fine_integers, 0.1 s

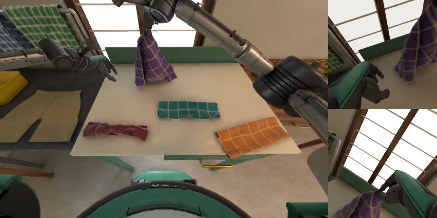R 618 61 1123, 44 22 -87, 88 10 47, 0, tips 14 40 125, 16 53 126, 7 45 63, -10 43 56, -22 42 51. L 560 237 958, 9 -36 -93, -99 -11 -5, 20, tips 15 -22 124, 15 -71 125, 7 -43 74, -10 -41 65, -22 -39 59. Base. Head 0 48. Camera 127 0 1293, 58 0 -82, 0 -100 0
61839,6119,112342,18557,21751,6863,0,1416,3998,12512,1629,5286,12599,663,4506,6268,-984,4345,5564,-2184,4155,5067,55971,23705,95774,21486,-19424,4596,2018,1504,-2221,12446,1532,-7147,12524,668,-4332,7408,-1024,-4075,6539,-2169,-3928,5926,0,0,0,10,8393

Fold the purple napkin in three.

61317,6292,114477,19658,20234,7114,0,1585,5543,11958,1845,3807,12034,666,4483,6272,-996,4310,5558,-2140,4137,5096,55024,22888,95862,22347,-17785,5273,2023,1517,-2207,12448,1528,-7155,12522,664,-4329,7413,-1027,-4080,6472,-2143,-3930,5928,11,9,1,5,8394
